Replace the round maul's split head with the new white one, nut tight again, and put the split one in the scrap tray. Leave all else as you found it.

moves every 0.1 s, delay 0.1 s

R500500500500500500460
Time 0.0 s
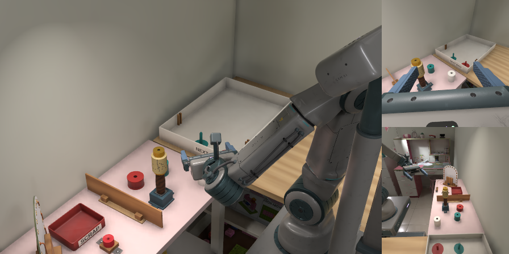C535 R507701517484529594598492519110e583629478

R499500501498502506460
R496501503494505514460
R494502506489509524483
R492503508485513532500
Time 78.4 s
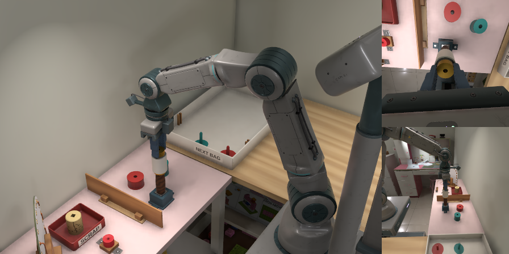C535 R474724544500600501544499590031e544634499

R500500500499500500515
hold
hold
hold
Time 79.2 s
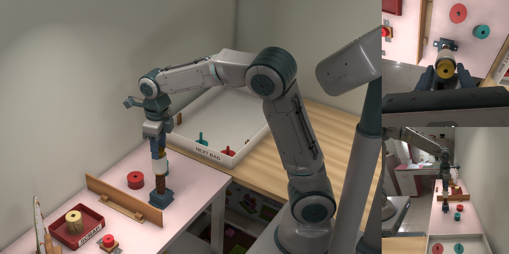C535 R474724544500600500510500600046e545634500

R500500500500440500500
R500500499500440500500
R500500500500440500500
R501499500500441501500
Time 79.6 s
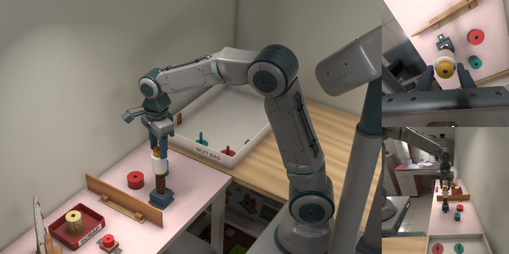C535 R474724544500600500428500570046e546634503

R500499500500441501500
R500500500500440500500
R500500500500440500500
R500500500500440500500
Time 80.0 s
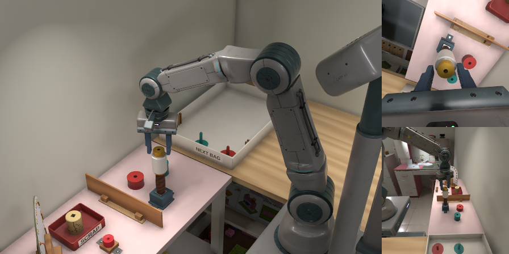C535 R474724544500600500401500487046e547633505

R500500500500440500500
R500500500500440500500
R500500500500441500500
R501500500500441501500
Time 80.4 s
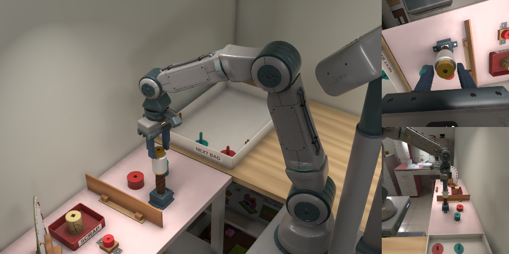C535 R474724544500600500448500414046e548633507

R500500500500440501500
R500500500500440500500
R500500500500440500500
R500500500500440500500
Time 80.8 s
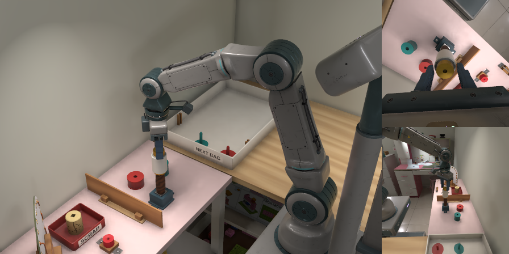C535 R474724544499600500524500403046e549633508

R500500501500441500500
R500500500500441500500
R500500500500440500500
R501500500500440501500
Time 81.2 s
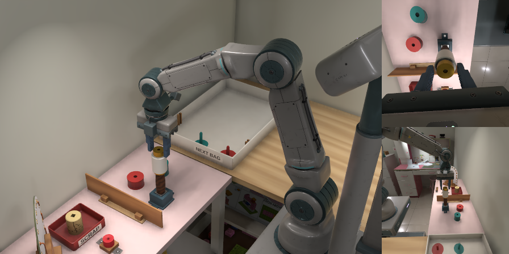C535 R474724544500600500591500458046e550634511

R500500500500440501500
R500500500500440500500
R500500500500448500500
R500500500500461500500
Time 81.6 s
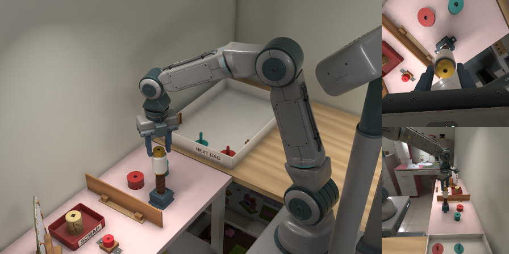C535 R474724544500600500584500554046e551634513

R501500500500470500500
R500500500500473500500
R500500501500476500500
R500500500500485500500e503501506
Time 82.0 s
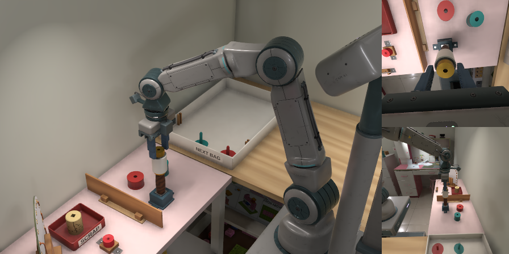C535 R475724544500600500556500583046e551634514

R500500500500495500460
R500500500499500500460
R500499500500501500460
hold
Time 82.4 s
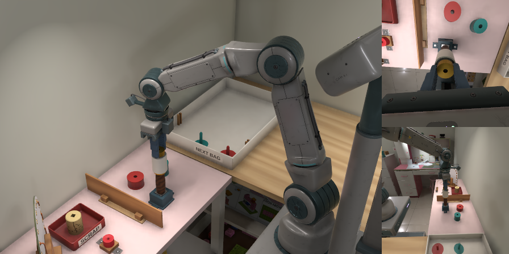C535 R474724544500600500544500590031e552634516

R500500500500506501500
R500500500499527500500
R500500500500548500500
R500500500500558500500
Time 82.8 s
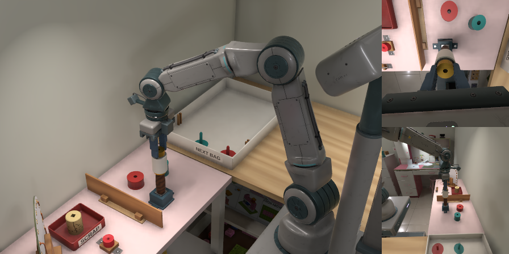C535 R474724544500600500567500574031e552634515

R500500500500560500500
R500500500500560500500
R500500500500560500500
R500500500500560500500
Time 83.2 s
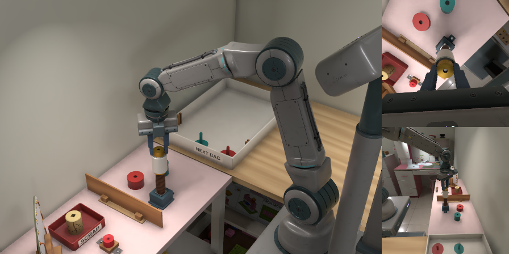C535 R474724544500600500600500494031e551634512

R500500500500560500500
R500500500500560499500
R500500500500560499500
R501500500500559499500
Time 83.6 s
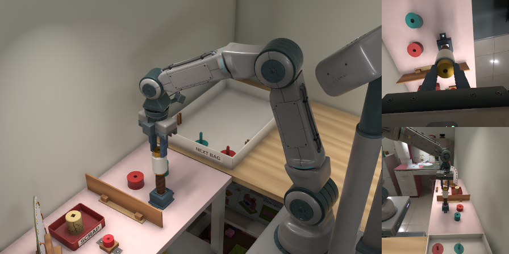C535 R474724544499600500557500418031e550634510

R501500500500559499500
R501500500500560499500
R501500500499560499500
R501500500499560499500
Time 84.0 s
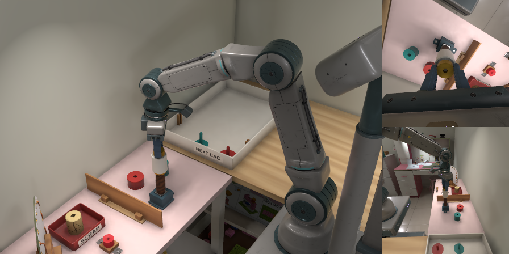C535 R474724544499600500472500404031e549633508

R501500499499560499500
R501500499499560499500
R500500499499560499500
R500500499499560499500
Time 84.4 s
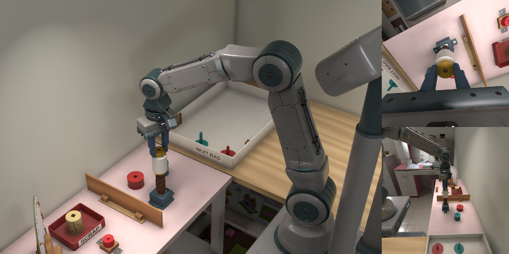C535 R474724544499600501408499462031e548633506

R500500500499560500500
R501500500499560500500
R500500499499560500500
R500500499499560500500
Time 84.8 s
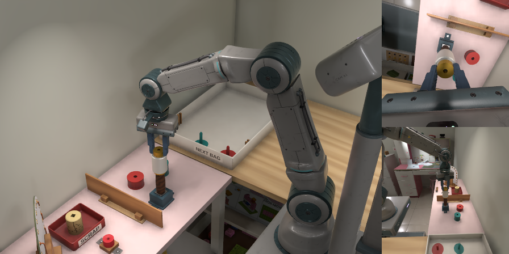C535 R474724544499600501413499549031e547634504

R500500499499559500500
R500500500499559500500
R500500500499557500500
R500500500499546500500
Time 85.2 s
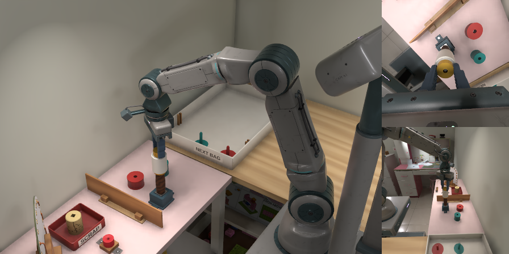C535 R475724544500600501483499598031e546634502

R500500499499534500500
R500500499500529500500
R500500500499527500500e495501492
R500500500499518500500
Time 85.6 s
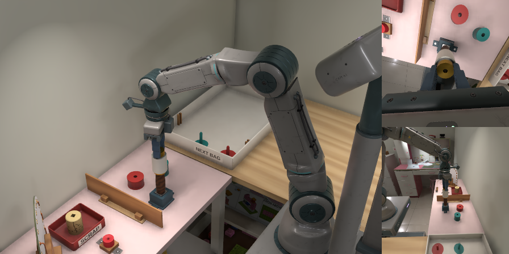C535 R475725544500600501534500594031e544634500

R500500500500508500500
hold
hold
R500501500499509500500e490503485
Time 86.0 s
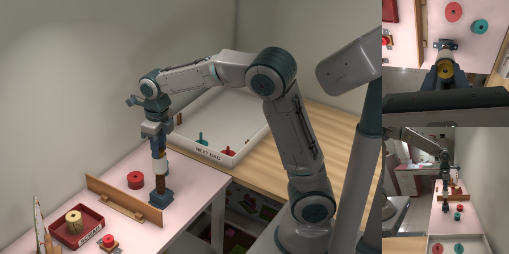C535 R474724544500600500543500591031e544634499

R500501500499515500500e481507472
R500501500500517499500e478510467
R500501500500517500500e477512468
R500500501500517500500e478513470
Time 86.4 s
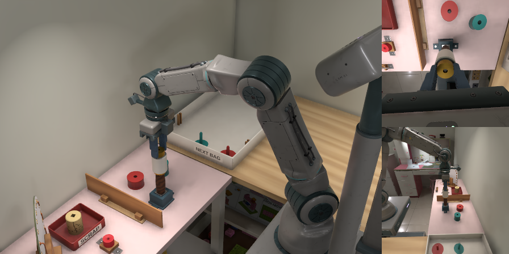C535 R474725544500600500555500584031e538636490

R500500501501512500500
hold
hold
R500500500500502500527
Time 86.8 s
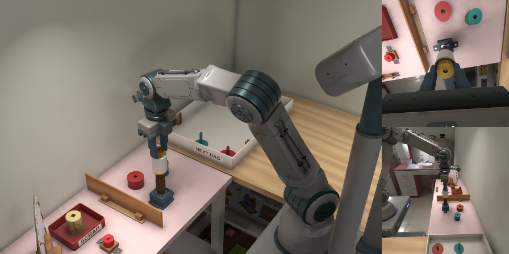C535 R474724544500600500566500575033e533639483

hold
hold
hold
hold
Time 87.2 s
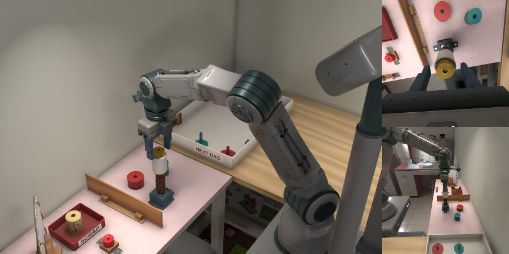C535 R474725544500600500567500574060e533640483

hold
R501486500e502500496
R502473499500499501500e508497492
R509468495503496505500e524490488
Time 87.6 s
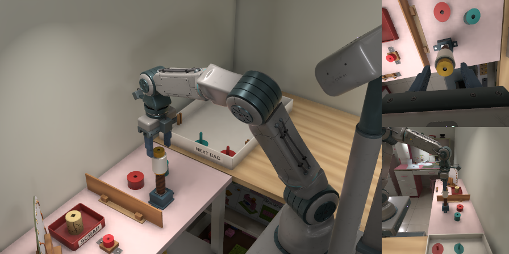C535 R475719543499600500567500574060e534639481

R515470493505493510500e546482490
R518475492506492511500e554481496
R516483494505493509500e546486497
R512489494505494507500e534493490
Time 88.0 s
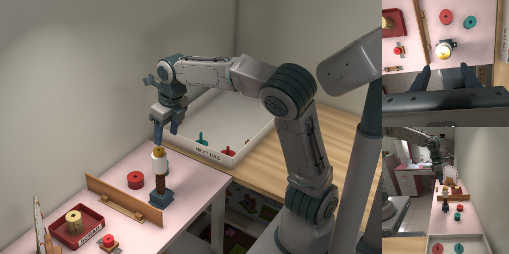C535 R482708541484598508559503581060e554632478

R512490493505495507500e524499480
R513488493505495508500e516504470
R512487494505495508500e509508464
R509490496504496506500e504508470
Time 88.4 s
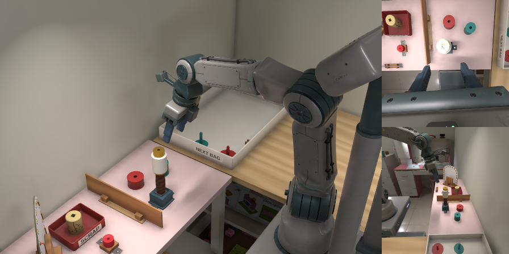C535 R487703538472595513552503586060e562633466

R504495498
hold
R500500501
hold
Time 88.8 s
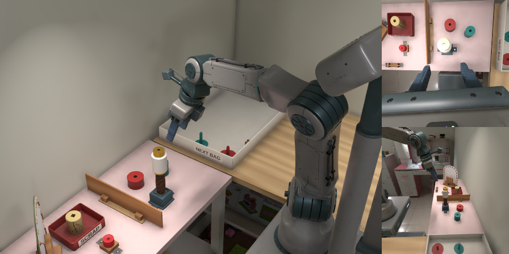C535 R488702537470594514550503586060e562634462

hold
hold
hold
hold
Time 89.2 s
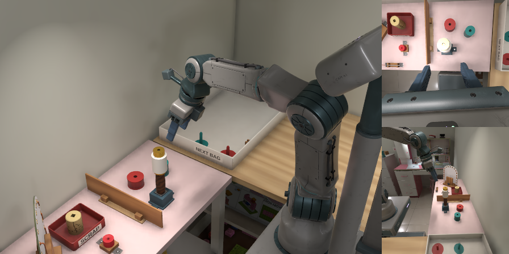C535 R488701537470594514550503586060e562634462

hold
hold
hold
hold
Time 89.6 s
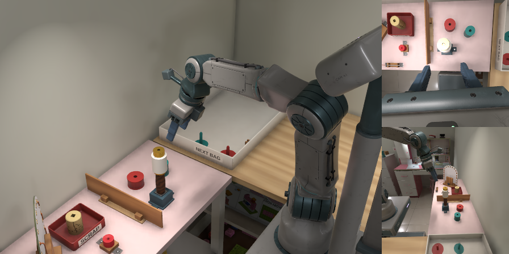C535 R488701537470594514550503586060e562634462

done
